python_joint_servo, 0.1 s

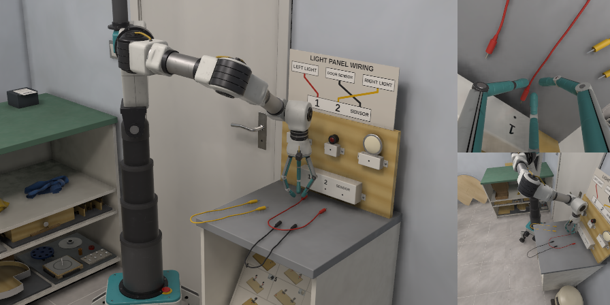R joints 89 49 -120 104 80 -58 -79, 559 -262 37, 4 3 -100, -73 68 -1, 23, tips 0 -18 200, 16 8 200, -15 9 200. Torso joints 495. Base. Camera 101 -2185 927, 10 93 -35, 99 -11 0
arm.servo_j([1.562, 0.850, -2.089, 1.809, 1.404, -1.020, -1.386])
arm.gripper.move(0.023)
arm.move_thumb(0.000, -0.018, 0.200)
arm.move_index(0.016, 0.008, 0.200)
arm.move_middle(-0.015, 0.009, 0.200)
torso.move(0.495)
base.move(0.000, 0.000, 0.000)

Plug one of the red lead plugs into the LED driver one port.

arm.servo_j([1.532, 0.817, -2.096, 1.755, 1.423, -1.036, -1.392])
arm.move_index(0.015, 0.008, 0.200)
arm.move_middle(-0.015, 0.010, 0.200)
